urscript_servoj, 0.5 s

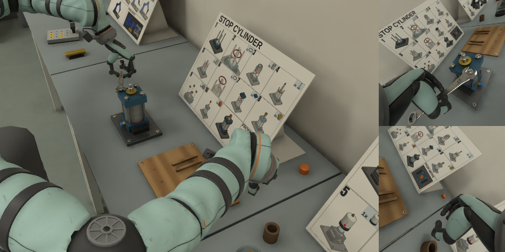R joints 63 77 -62 90 94 -49 24, 584 -343 108, 0 0 -100, 94 34 0, 6, tips 15 26 91, 15 53 92, 6 36 62. L joints 57 71 -50 116 97 -71 58, 466 192 122, -26 -16 -95, -90 39 18, 3, tips 14 -27 90, 15 -48 92, 5 -37 52. Torso joints 234. Camera 221 -711 687, 36 68 -64, 88 -47 0
servoj([1.0957, 1.3365, -1.0855, 1.5777, 1.6420, -0.8616, 0.4229]) # right
rq_move(235) # right
set_thumb([0.015, 0.026, 0.091]) # right
set_index([0.015, 0.053, 0.092]) # right
set_middle([0.006, 0.036, 0.062]) # right
servoj([0.9912, 1.2465, -0.8809, 2.0194, 1.6883, -1.2364, 1.0125]) # left
rq_move(245) # left
set_thumb([0.014, -0.027, 0.090]) # left
set_index([0.015, -0.048, 0.092]) # left
set_middle([0.005, -0.037, 0.052]) # left
set_torso([0.234])

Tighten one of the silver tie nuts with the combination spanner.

servoj([1.0951, 1.3359, -1.0853, 1.5757, 1.6436, -0.8611, 0.4206]) # right
set_thumb([0.015, 0.025, 0.090]) # right
set_middle([0.006, 0.036, 0.063]) # right
servoj([1.0106, 1.2176, -0.8838, 1.9721, 1.7417, -1.2551, 0.9075]) # left
rq_move(254) # left
set_thumb([0.015, -0.033, 0.088]) # left
set_index([0.017, -0.044, 0.090]) # left
